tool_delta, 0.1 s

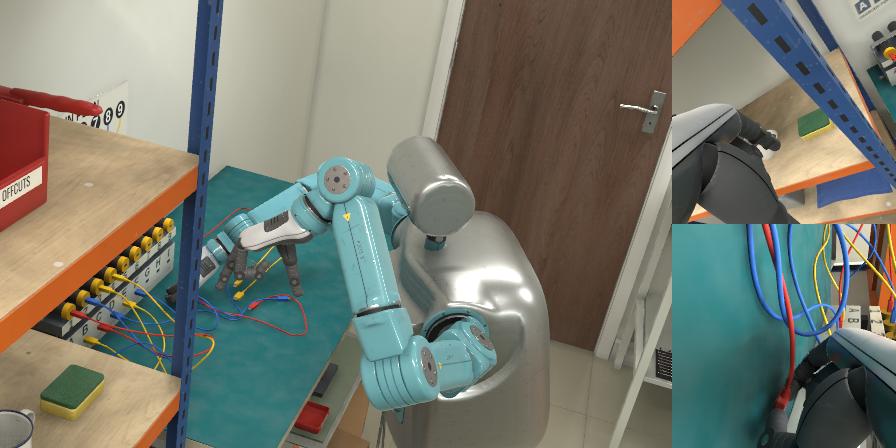R -221 1152 1777, -65 73 21, -31 0 -95, 5, tips 18 32 107, 18 59 109, 6 45 63. L -14 727 1175, 0 100 0, 100 0 9, 72, tips 15 12 123, 16 -105 124, 6 -44 74. Base. Camera 1938, 7 46 89, 99 -14 0

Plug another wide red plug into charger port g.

R500500500500500500502t500498500i500502500m500500500 L500500500500500500501t500500500i500500500m500500500 B500500500
